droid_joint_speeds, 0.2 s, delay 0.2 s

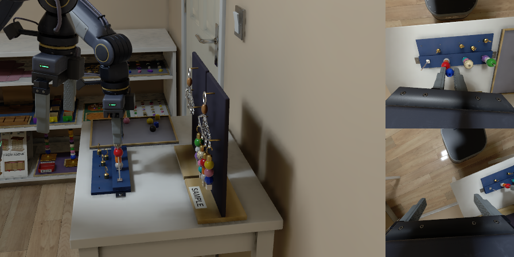R joints 1 7 -4 99 -19 80 18, 377 -312 268, -11 2 -99, 30 95 -2, 110. L joints -31 55 0 81 -21 57 35, 488 -45 100, 0 0 -100, 16 99 0, 18. Torso joints 515. Base. Camera 486 -1196 594, 15 91 -38, 99 -16 0

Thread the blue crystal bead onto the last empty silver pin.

[0.00, 0.00, 0.00, 0.00, 0.00, 0.00, 0.01, 0.00, -0.15, 0.17, -0.02, -0.26, 0.09, 0.09, 0.30, 0.87, 0.000, 0.000, 0.000, 0.00]
